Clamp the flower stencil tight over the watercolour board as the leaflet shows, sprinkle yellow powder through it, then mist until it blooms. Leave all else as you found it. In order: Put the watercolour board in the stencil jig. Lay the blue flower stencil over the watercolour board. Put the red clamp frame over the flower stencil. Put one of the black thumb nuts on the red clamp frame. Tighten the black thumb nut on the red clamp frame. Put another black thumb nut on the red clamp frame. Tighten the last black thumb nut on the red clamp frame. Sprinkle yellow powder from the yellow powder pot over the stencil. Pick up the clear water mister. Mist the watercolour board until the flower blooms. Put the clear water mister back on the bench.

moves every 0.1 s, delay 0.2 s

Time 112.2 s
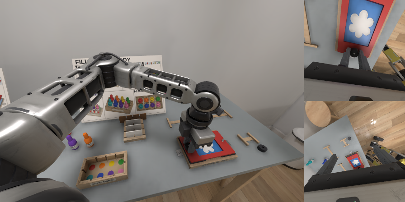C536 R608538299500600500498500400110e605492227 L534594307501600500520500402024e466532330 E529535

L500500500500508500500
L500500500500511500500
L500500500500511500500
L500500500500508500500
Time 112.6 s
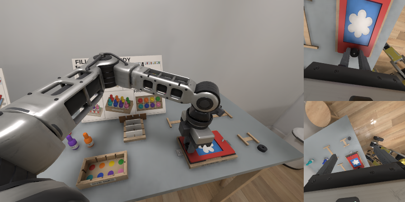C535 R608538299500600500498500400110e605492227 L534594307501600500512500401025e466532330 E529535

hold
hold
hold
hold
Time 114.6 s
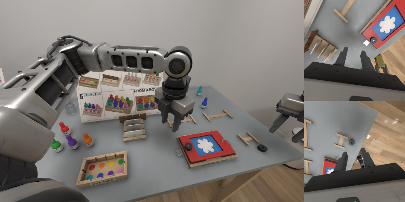C536 R607582307500600499578500438042e612512238 L512573317500600501576500435040e441521329 E529535

R499520503501492500500 L463479518499460501500e464495488
L465481517500467501500e467496487
L471484514500475501500e474499489
L478489510500483501500
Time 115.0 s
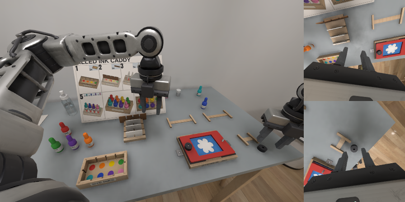C536 R606592309500600500587500450042e612516240 L496564325501600500599499488040e424519324 E529535

R501500500 L486495507500491501500
hold
L499500501
hold
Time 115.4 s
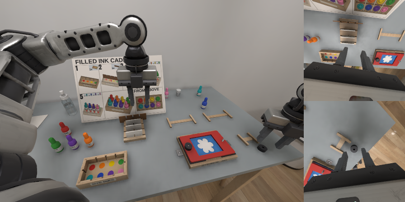C536 R606592309500600500587500450042e613516240 L490561328500600500600500505040e419520321 E529535

hold
R499505500
R498510500
R498515500
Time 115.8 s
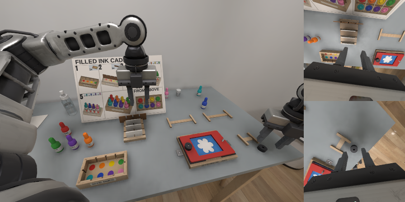C535 R606593309500600500586500450042e613517240 L490561328500600500600500505040e419520321 E529535

R498517500
R499515500
R500511500
R500506501
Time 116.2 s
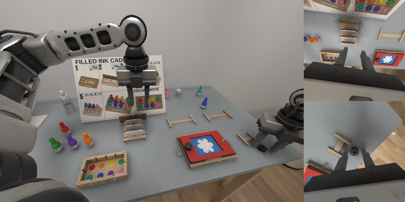C536 R606600309500600500586500450042e613520242 L490561328500600500600500505040e419520321 E529535

hold
hold
hold
R500500500499500500460
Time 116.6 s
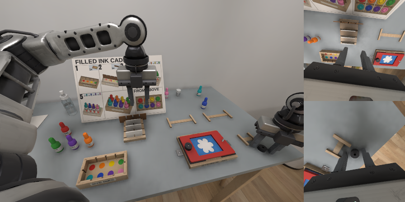C535 R606601309500600500586500450042e613521242 L490561328500600500600500505040e419520321 E529535

R500500500499500500460
R500500500500500500475
hold
R500496500
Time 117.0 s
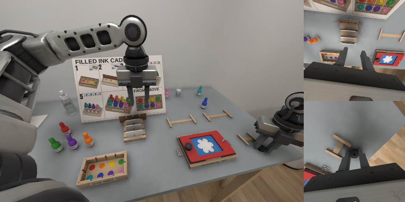C536 R606601309500600500586500450025e612521242 L490561328500600500600500505040e419520321 E529535

R500488500500499500500
R494480500500495500500
R485474502500489500500
R472474504500482500500
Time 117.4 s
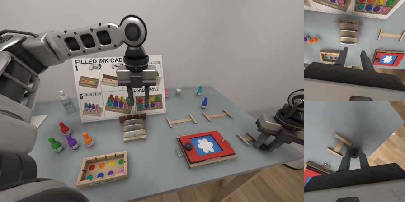C536 R605596309500600500588500453025e612518241 L490561328500600500600500505040e419520321 E529535

R459478505500474500500e489486510
R451484506500469500500e486488514
R448490506500467500500e485493517
R451496506500471500500e485497518
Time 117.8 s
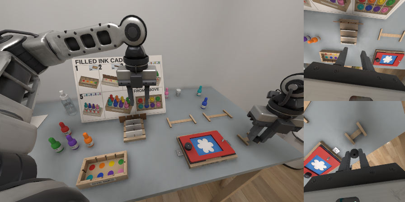C535 R588586311500600500599500487025e608513245 L490561328500600500600501505040e419520321 E529535

R457501505500478501500e485499518
R469506504500486501500e489503514
R485511502500493500500
R495511501
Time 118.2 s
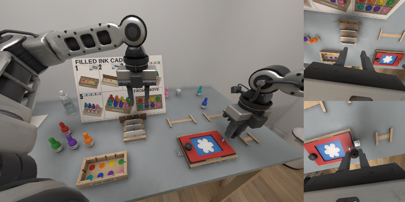C536 R570586313500600500598500521025e602512252 L490561328500600500600500505040e419520321 E529535

R499506500
R500501500500500501500
hold
R501500500500500500500
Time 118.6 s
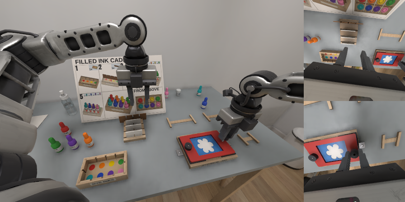C535 R569589314500600500597500524025e602514253 L490561328500600500600500505040e419520321 E529535

hold
hold
R499502500
R499505500
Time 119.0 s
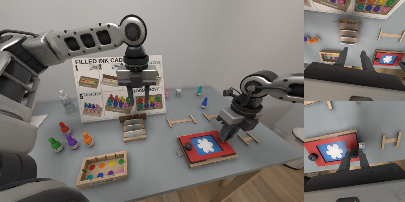C535 R569589314500600500597500524025e602514253 L490561328500600500600500505040e419520321 E529535

R499506500
R500506500500500499500
R500506500
R500506500
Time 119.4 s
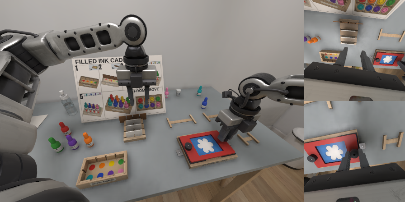C535 R569591314500600500597500524025e602515253 L490561328500600500600500505040e419520321 E529535

R500505500
R500505500
hold
hold
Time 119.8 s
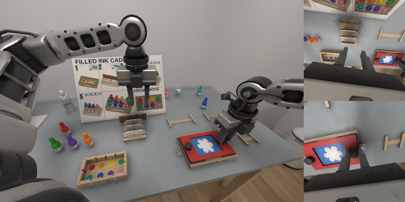C535 R569593314501600500597499523025e602516254 L490561328500600500600500505040e419520321 E529535

R499502500500504500500
R499502500500525500500
R499502500500547500500e495493502
R499502500500558500500
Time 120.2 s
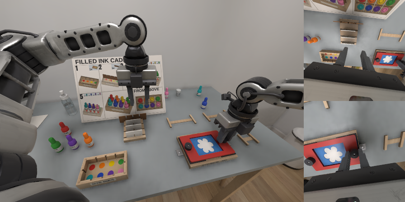C535 R569593314501600500600499508025e601515254 L490561328500600500600500505040e419520321 E529535

R499502500500560500500e494490501
R499502500501560500500
R499502500501560500500
R499502500500561500500e492489502
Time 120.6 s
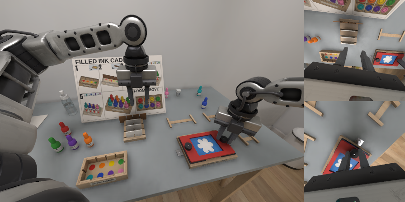C535 R569594314501600500570499429025e599511255 L490561328500600500600500505040e419520321 E529535

R499502500500561501500e495493501
R499502500501560500500
R499502500501560500500e501502500
R499502500501561500500
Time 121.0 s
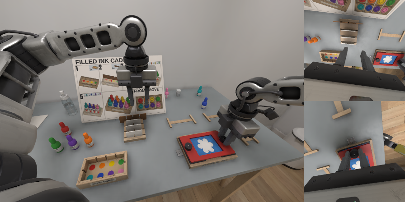C535 R569594314501600500488500401025e596508255 L490561328499600500600501505040e419520321 E529535

R499502500501561500500e502503500
R499502500501560500500
R499502500501560500500e501502500
R499502500500561500500
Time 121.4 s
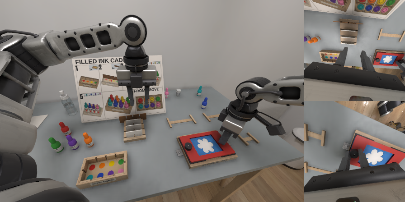C535 R569594314501600500415500447025e597508255 L490561328500600500600500505040e419520321 E529535

R499502500501561500500e501501500
R499502500501560500500
R499502500500560500500e501502500 L500500500
R499502500500561500500
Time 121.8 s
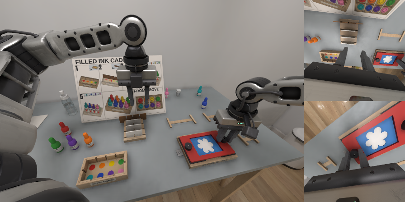C535 R569594314501600500406500534025e597508255 L490561328500600500600500505040e419520321 E529535

R499502500500561500500e501502500
R499502500500560500500
R499501500501560500500e501501500
R499501500501561500500
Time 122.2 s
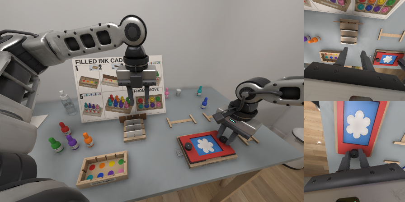C535 R569594314501600500468501595025e597508255 L490561328500600500600500505040e419520321 E529535

R499501500501557500511
R499501500500536500500
hold
hold
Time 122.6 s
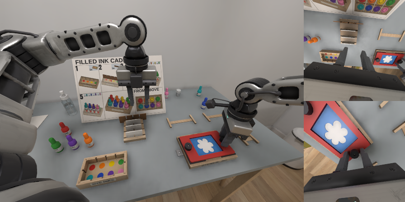C535 R569594314501600499541500591036e595507256 L490561328500600500600500505040e419520321 E529535

R501500500501496500500
R500500500500475501500
R500500500500452501500
R500500500500442500500
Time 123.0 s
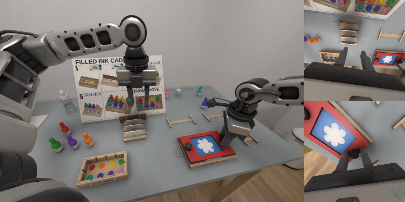C535 R569594314500600500528500596036e596508255 L490561328500600500600500505040e419520321 E529535

R500500500500441500500
R500500500500440500500
R501501500500440500500
R500501500500440500500
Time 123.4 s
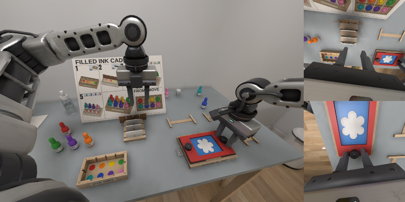C536 R569594314500600500444500583036e600513254 L490561328500600500600500505040e419520321 E529535

R500500500500441500500
R500500500500441500500e503506499
R500500500500440500500
R500500500500440500500
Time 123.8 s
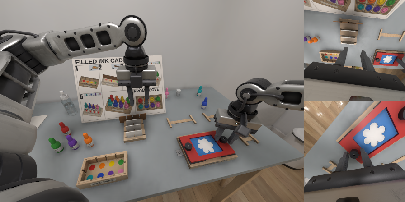C535 R569594314500600500400500508036e602517254 L490561328500600500600500505040e419520321 E529535

R500500500500440500500
R500500500500440500500
R500500500500440500500e501505501
R500500500499440500500
